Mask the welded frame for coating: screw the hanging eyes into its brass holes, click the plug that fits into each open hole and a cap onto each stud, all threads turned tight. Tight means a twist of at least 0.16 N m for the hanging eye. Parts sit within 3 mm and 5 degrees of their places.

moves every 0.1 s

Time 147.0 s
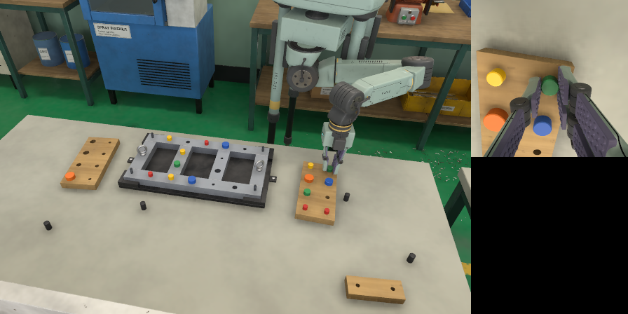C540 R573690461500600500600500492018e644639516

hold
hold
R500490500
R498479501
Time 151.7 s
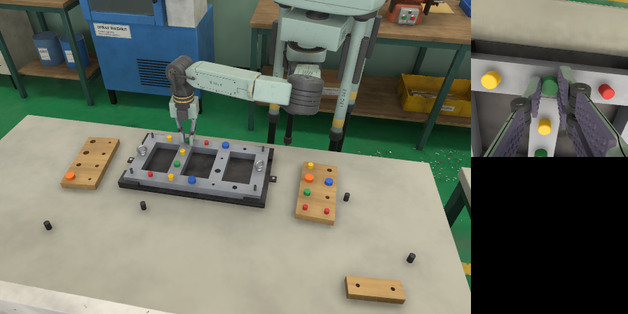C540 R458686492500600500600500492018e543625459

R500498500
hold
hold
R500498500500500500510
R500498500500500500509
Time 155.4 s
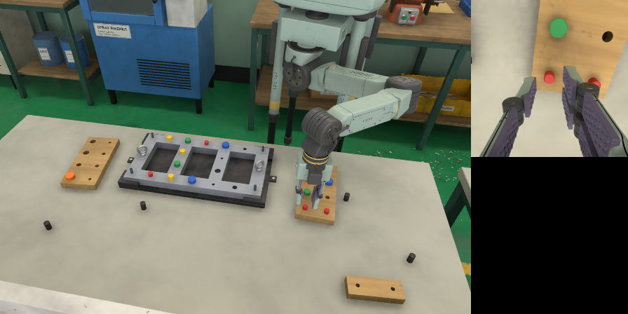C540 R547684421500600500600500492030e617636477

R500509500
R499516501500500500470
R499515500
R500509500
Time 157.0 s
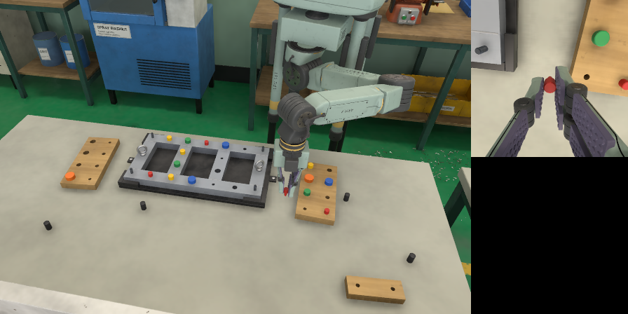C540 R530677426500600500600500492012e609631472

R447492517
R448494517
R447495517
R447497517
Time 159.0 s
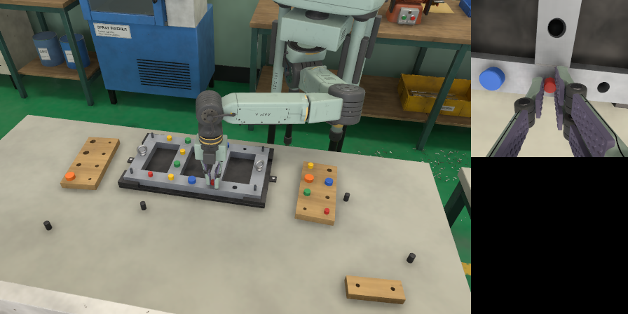C540 R482686441500600500600500492012e571631457

R500510500
R500512500
R500515500
hold
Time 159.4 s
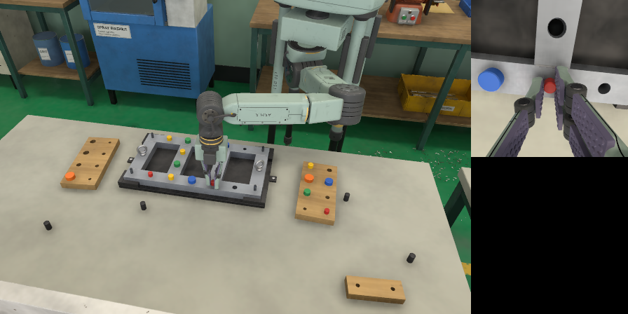C540 R482686441499600499600501492012e571631457

R500514500
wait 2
R500506500
R500500500
R500498500
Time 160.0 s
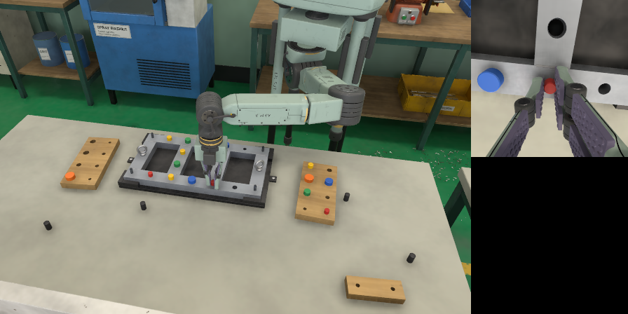C540 R482686441500600500600500492011e571631457

hold
hold
R500498500500500500510
R500498500500500500509
hold
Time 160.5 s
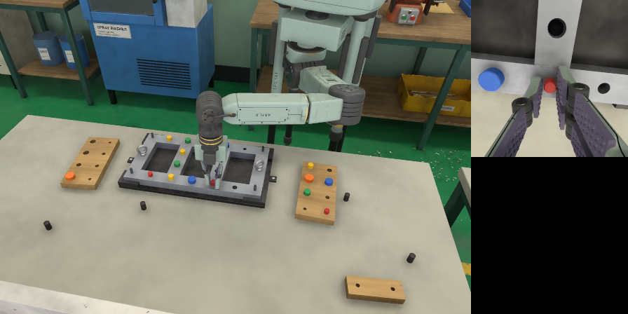C540 R482686441500600500600500492016e571631457

hold
R501496499500500500509
R502487499
R512482496
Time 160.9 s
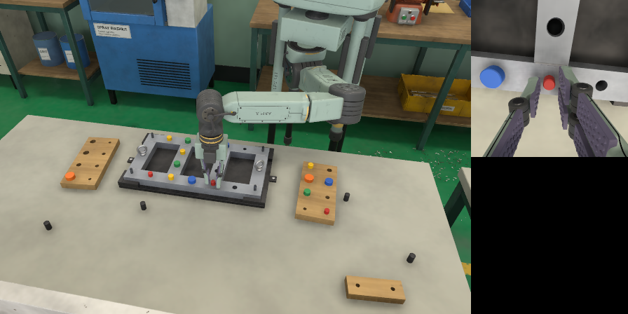C540 R482685441500600500600500492021e571630457

R527485492
R541490488
R549493485
R552495485
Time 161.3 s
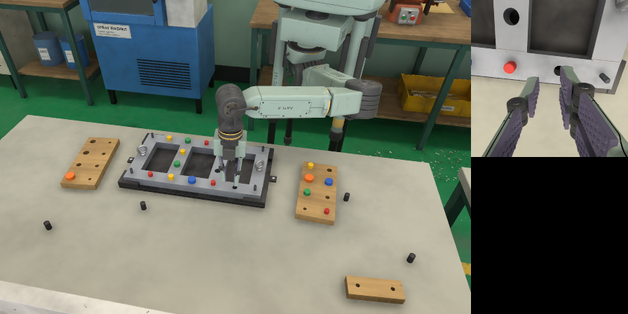C540 R497678437499600500600501492026e584628461

R553497484
R554499484
R553500484
R553501484
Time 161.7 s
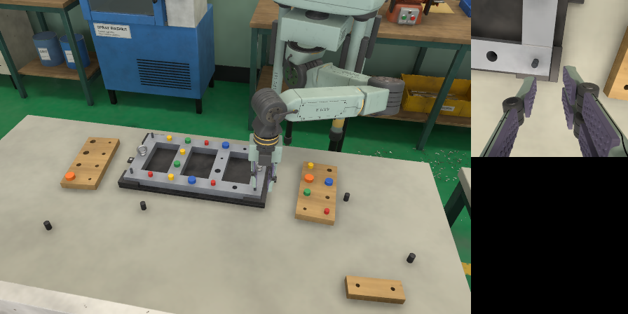C540 R520678430499600500600501492030e601630467

R553501484
R554503483
R554504484
R552506484
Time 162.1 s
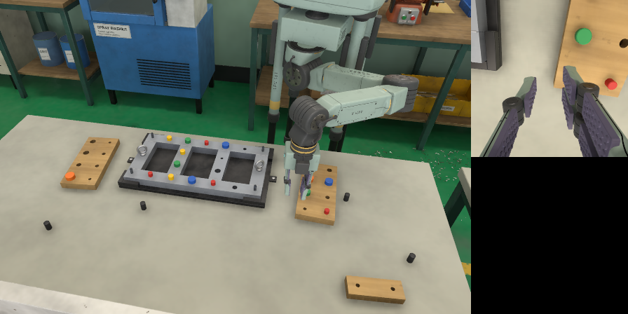C540 R539678424499600500600501492030e615633476

R550508485
R544511487
R531513491
R518510494
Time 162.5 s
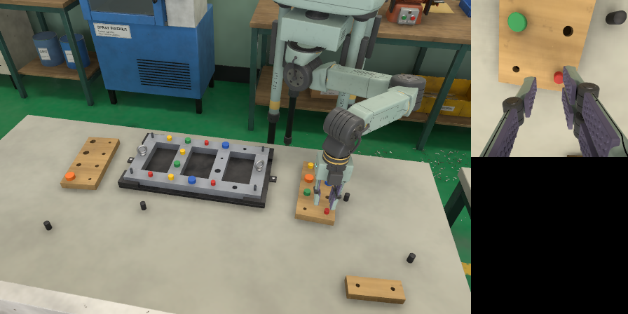C540 R560683418499600500600501492030e623637482

R508506497
hold
hold
hold
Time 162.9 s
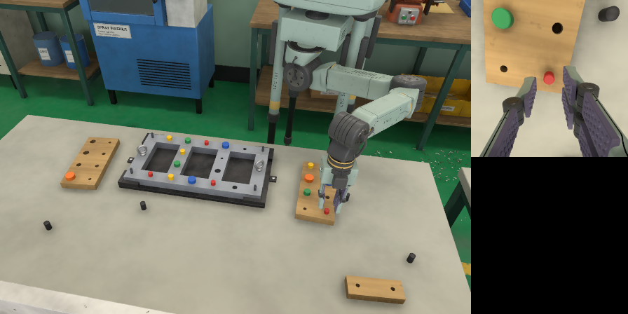C540 R562684417500600500600500492030e623638483

R499509500
R499517500500500499470
R499515500
R500507500500500500500
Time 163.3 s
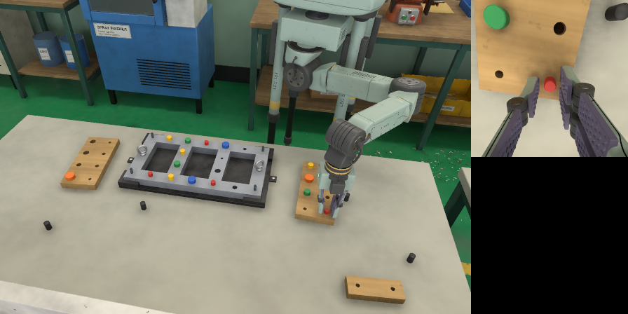C540 R562689417500600500600500492023e623640482

R501502500
R500501500
R500501500
hold
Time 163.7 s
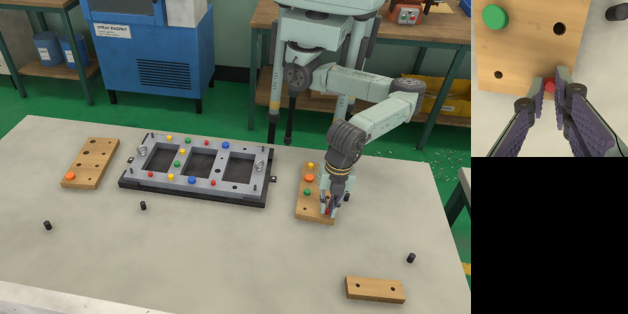C540 R562690417500600500600500492012e624640482

R500499500
R500490500
R498479501
R489472508
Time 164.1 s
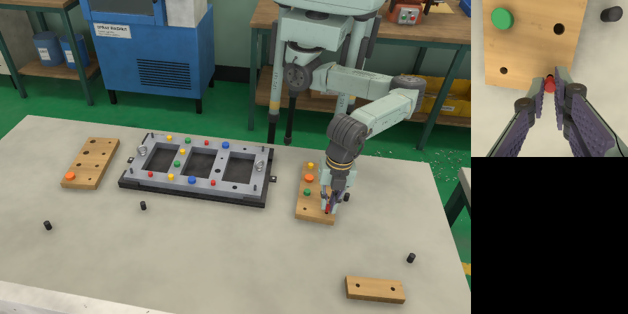C540 R562685418500600500600500492012e623638482

R478472515
R467476523e490481496
R460481529
R456486532
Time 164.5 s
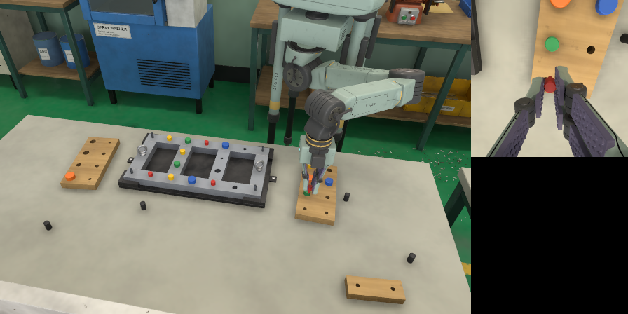C540 R547675428501600499600499492012e619631481

R455489533
R455491533
R454493533
R454495533
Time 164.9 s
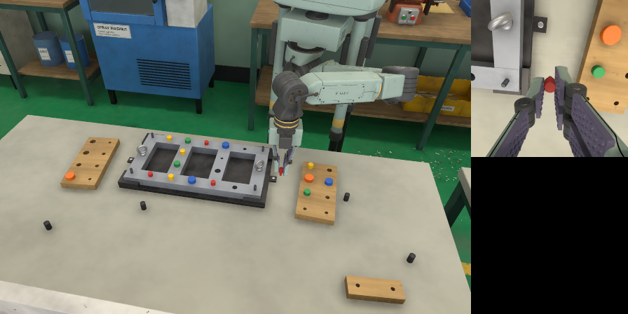C540 R528671442501600499600499492012e612626476

R454496533
R454497533
R454499533e468487486
R454502533e465487487
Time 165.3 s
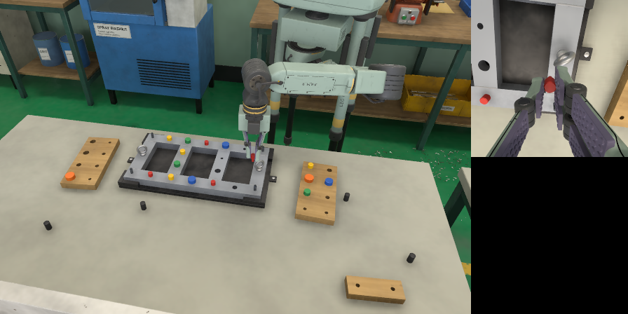C540 R511670454501600500600499492012e599621469

R455504533
R456507532e461503483
R458510530e459513481
R469514522e469513486
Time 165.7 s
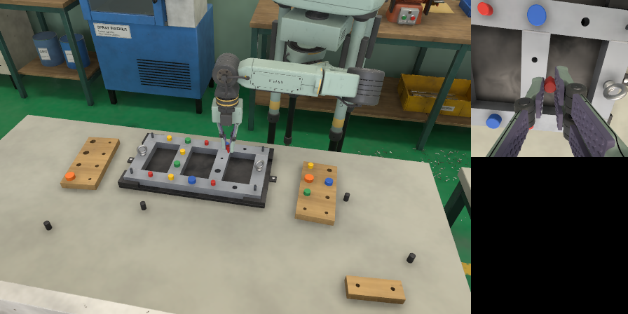C540 R493673467501600500600499492012e582620463

R480516515
R491510506
hold
R500500500
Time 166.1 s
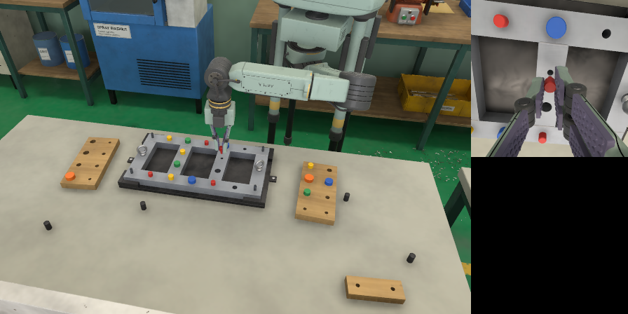C540 R487677471500600500600500492012e577623461

hold
R500501500
R500507500
R500514500
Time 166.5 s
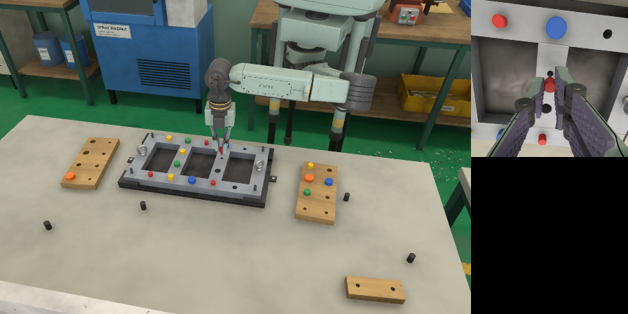C540 R487679471500600500600500492012e577623460

R500517500
R500514500
R500511500
R500509500
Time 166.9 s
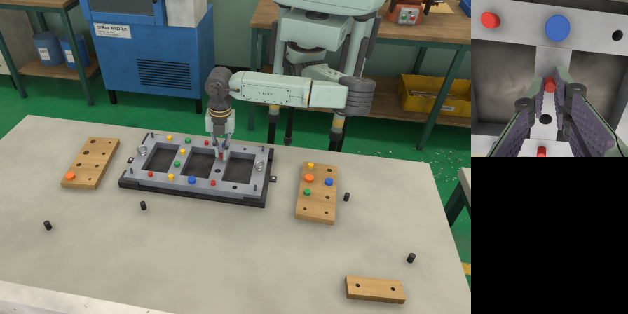C540 R487684471500600500600500492012e577626460

R500508500
R500508500
R500511500
R500513500
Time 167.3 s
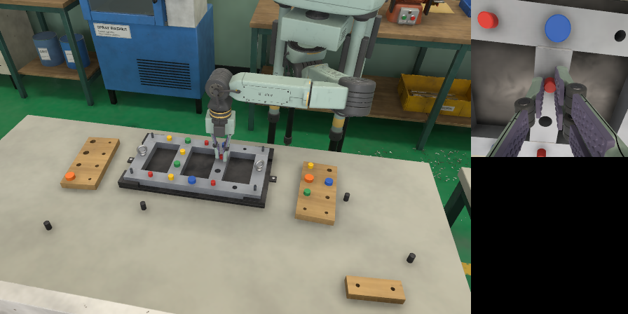C540 R487686471500600499600500492012e577626459

R500513500
R500513500
hold
hold
R500505500
